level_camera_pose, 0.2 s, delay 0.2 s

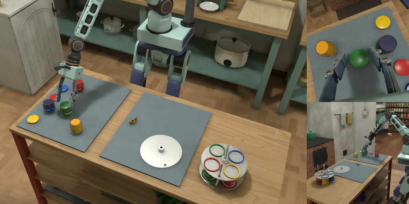R -396 1100 1183, -24 86 -44, -88 0 48, 65. Base. Camera 1999, 2 68 73, 100 -3 0
R401775546476586456412500548065 B500500500

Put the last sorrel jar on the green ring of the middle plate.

R402778547476586456412500548065
